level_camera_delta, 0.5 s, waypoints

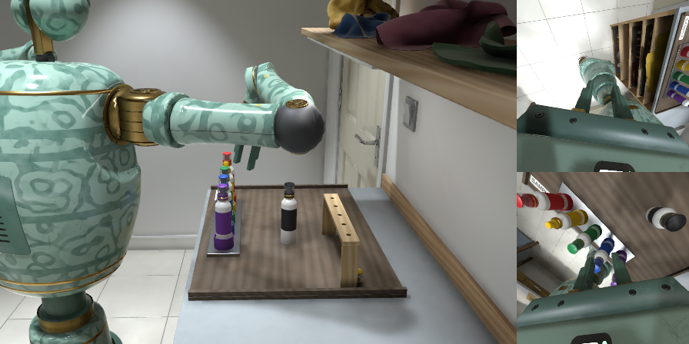R -37 356 1125, -22 96 15, 80 26 -53, 32. L -576 320 1380, 24 97 -9, 90 -26 -35, 31. Base. Camera 570, 0 32 95, 100 0 0

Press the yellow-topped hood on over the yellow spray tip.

R500500500 L500500500500500500500 B499499522
